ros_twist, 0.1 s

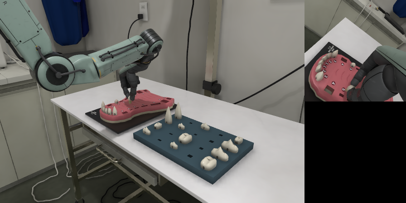R 536 165 867, 0 0 -100, -12 99 0, 0, tips 19 44 149, 22 70 150, 8 53 78, -14 51 69. Camera 138 -660 1209, 48 79 -38, 85 -53 -3

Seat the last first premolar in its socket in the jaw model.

twist: {linear: {x: 0.001, y: -0.005, z: -0.035}, angular: {x: 0.00, y: 0.00, z: -0.08}}
gripper: {position: 0.000}
thumb: {thumb_x: 0.000, thumb_y: 0.000, thumb_z: 0.000}
index: {index_x: 0.000, index_y: 0.000, index_z: 0.000}
middle: {middle_x: 0.000, middle_y: 0.000, middle_z: 0.000}
ring: {ring_x: 0.000, ring_y: 0.000, ring_z: 0.000}
